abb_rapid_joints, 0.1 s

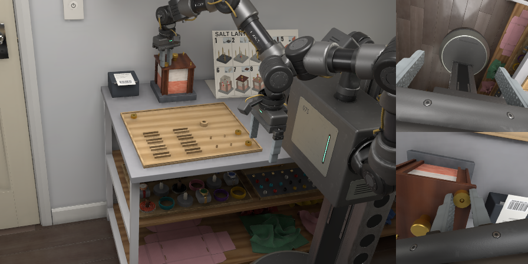R joints -29 142 -42 74 -10 60 5, 388 -742 175, 0 0 -100, 93 38 0, 24. L joints 161 15 -122 117 -45 56 -165, 370 112 307, 0 0 -100, 0 -100 0, 110. Torso joints 570. Base. Camera 933 1040 982, -32 -79 -52, -94 33 8
T_ROB_R: MoveAbsJ [-28.6,141.5,-42.1,73.8,-9.7,59.6,5.2], vmax, fine, tool0;
T_ROB_R: g_MoveTo 24.1;
T_ROB_L: MoveAbsJ [161.4,14.5,-122.4,116.9,-45.4,56.3,-164.6], vmax, fine, tool0;
T_ROB_L: g_MoveTo 110.0;
Set_torso [569.7];
Set_base [0.0,0.0,0.0];

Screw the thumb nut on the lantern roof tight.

T_ROB_R: MoveAbsJ [-27.4,139.6,-36.6,72.8,-21.2,59.1,26.4], vmax, fine, tool0;
T_ROB_R: g_MoveTo 18.2;
T_ROB_L: MoveAbsJ [161.4,14.5,-122.5,116.9,-45.4,56.3,-164.6], vmax, fine, tool0;
Set_base [0.2,0.1,0.0];
